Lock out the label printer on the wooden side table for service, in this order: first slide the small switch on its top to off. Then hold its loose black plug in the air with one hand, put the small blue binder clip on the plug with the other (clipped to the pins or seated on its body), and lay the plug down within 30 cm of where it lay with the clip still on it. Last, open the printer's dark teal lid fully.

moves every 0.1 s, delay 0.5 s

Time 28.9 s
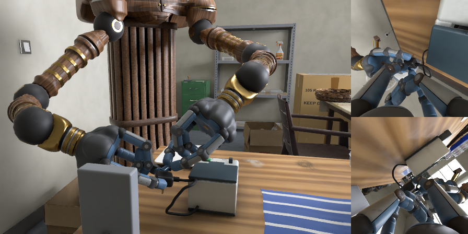C512 R489564391591541500541409509000t500535615i527499686m500492639r475496685e375534484 L499558394433564461551577538000t500465615i516496681m500505640r490498678e575499522

hold
Lt500501506i503505500r497500500
Lt500501505
Lt500502502i503505500m500503495
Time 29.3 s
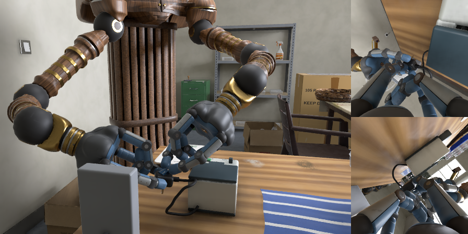C512 R489564391591541500541409509000t500535615i527499686m500492639r475496685e375534484 L498560394433564461551577538000t500464615i516496681m500505640r490498678e574499521

Li503503500r497500500
Lt500502503i503500500r497501500
Lm500503495
Lt500501504i501498499m500503495r497502500
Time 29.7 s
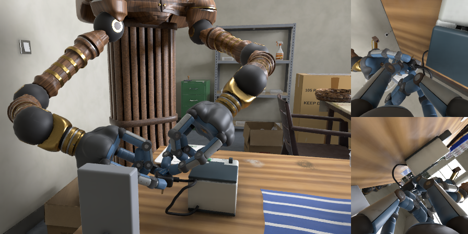C512 R489564391591541500541409509000t500535615i527499686m500492639r476496685e375534484 L498560394433564461551577538000t500465615i517498681m500505640r489498678e574499521

Lt500501505i499499499m500503495r497501500
Lr497501500
Lt500500506i499500499m500503495r497500501
hold
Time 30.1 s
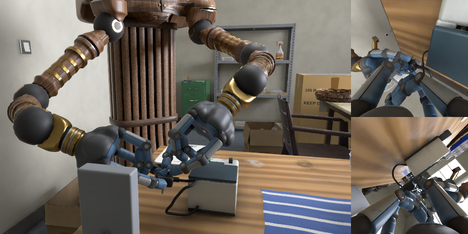C512 R489564391591541500541409509000t500535615i527499686m500492639r476496685e375534484 L498560394433564461551577538000t500466615i521501681m500506640r486498678e574499521

Lt500501503m500503495
L500498503t500501506m500510488
L503496504r499500500
L506492505
L510488507m500510487
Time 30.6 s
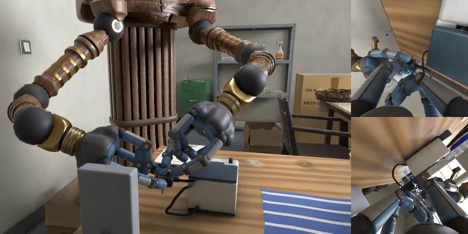C512 R489564391591541500541409509000t500535615i527499686m500492639r476496685e375534484 L498560394433564461551577538000t500465615i520500679m500506640r482500678e574499521

L512484508
L516478510
L517471512e519486506
L517469512500500500500e519484506
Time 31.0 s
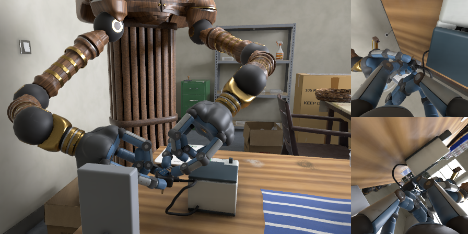C512 R489564391591541500541409509000t500535615i527499686m500492639r476496685e375534484 L498559394433564461551577538000t500465615i520500679m500507639r481500679e575499521

L516470510e515486505
L512478508
L508485506
L503493504
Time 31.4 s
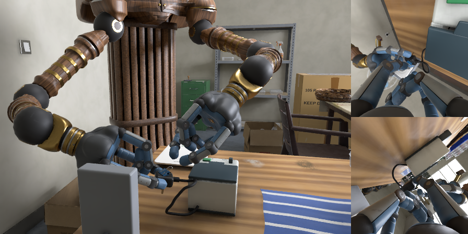C512 R489564391591541500541409509000t500535615i527499686m500492639r476496685e375534484 L503553397433564461551577538000t500466615i520500679m500508639r480500679e582496524

hold
hold
hold
Lm500509487
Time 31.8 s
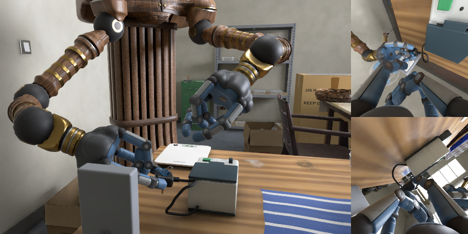C512 R489564391591541500541409509000t500535615i527499686m500492639r476496685e375534484 L510541401434564461551577538000t500466615i520500679m500507640r480500679e591490528

R502500500500501500500
R504502498
R507505496499502501500 Lt500500506
R510508494498503502500e508499494
R512510493498504502500e509499493
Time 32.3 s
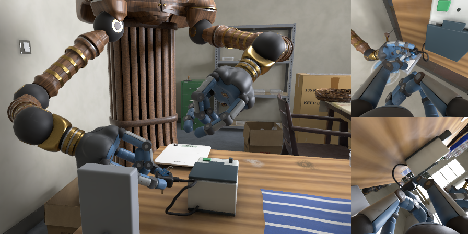C512 R489564391591541500541409509000t500535615i527499686m500492639r476496685e375534484 L510540401434564461551577538000t500466615i520500679m500508639r480500679e592489528

R512511492498504501500e510501494
R510511493499504501500e510503495
R507511495499503502500
R504510497499502502500 Lt500500507
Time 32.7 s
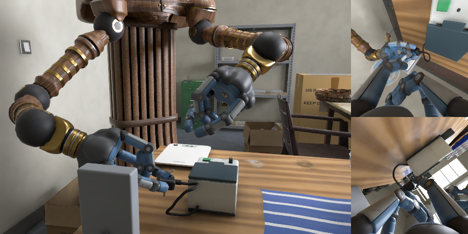C512 R490566389591541498541409508000t500535615i527499686m500492639r476496685e376534483 L510540401433564461551577538000t500466615i520500679m500508639r480500679e592489528

R502510498499502501500
R501510499500502501500 Lt500500506
R500508500500502501500
R501505501
